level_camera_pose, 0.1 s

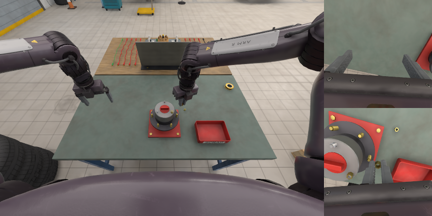R 110 500 379, 0 100 -1, 94 1 34, 12. L -321 468 365, 0 100 0, 98 0 18, 110. Base. Head 0 55. Camera 684, 0 82 57, 100 0 0
R528625345500600499594501534012 L420617341500600500598500518110 B500500500 E500500

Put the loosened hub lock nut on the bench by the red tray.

R537635348500600500600500503000 E501500
